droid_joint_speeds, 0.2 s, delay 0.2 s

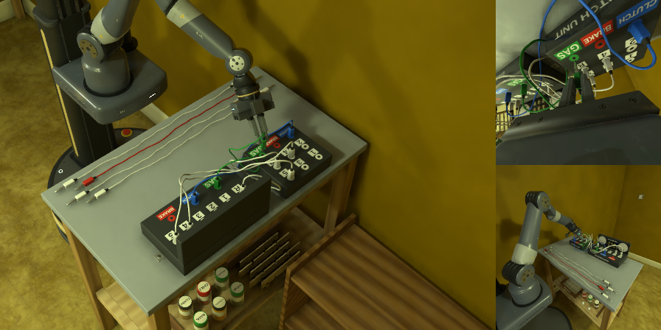R joints -18 40 78 -36 34 58, 661 120 912, 59 -15 -79, 25 97 1, 13. Torso joints 421. Base. Camera 1470 -730 2144, -47 46 -75, 68 73 2

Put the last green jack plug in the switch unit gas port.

[0.00, 0.05, 0.00, -0.05, -0.04, 0.07, 1.00, 0.000, 0.000, 0.000, 0.00]
